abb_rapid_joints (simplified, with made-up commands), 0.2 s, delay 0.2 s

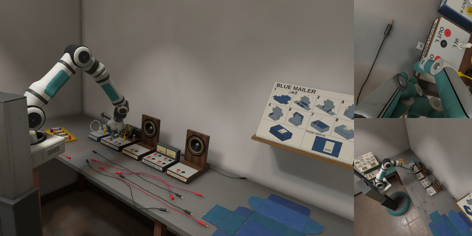R joints 20 38 103 44 43 -7, 619 -72 130, 23 42 -88, 70 -70 -15, 26, tips 0 23 110, 16 -5 147, -16 -18 82, -9 13 147, -16 -5 147. Torso joints 704. Base. Camera -771 -934 787, 91 29 -30, 33 -94 9
MoveAbsJ [19.6,38.2,103.5,44.3,42.6,-7.0], v10, fine, tool0;
g_MoveTo 26.5;
Set_thumb [0.0,23.4,109.5];
Set_index [15.8,-5.1,146.8];
Set_middle [-15.7,-18.3,81.5];
Set_ring [-9.5,13.2,146.5];
Set_little [-15.7,-5.2,146.8];
Set_torso [703.9];
Set_base [0.0,0.0,0.0];

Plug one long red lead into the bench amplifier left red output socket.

MoveAbsJ [22.4,36.2,106.6,42.8,49.2,7.9], v150, fine, tool0;
g_MoveTo 27.9;
Set_thumb [0.0,28.3,99.9];
Set_index [15.3,-5.0,146.2];
Set_middle [-12.2,-16.5,92.8];
Set_ring [-9.2,12.5,145.8];
Set_little [-15.4,-5.0,146.6];
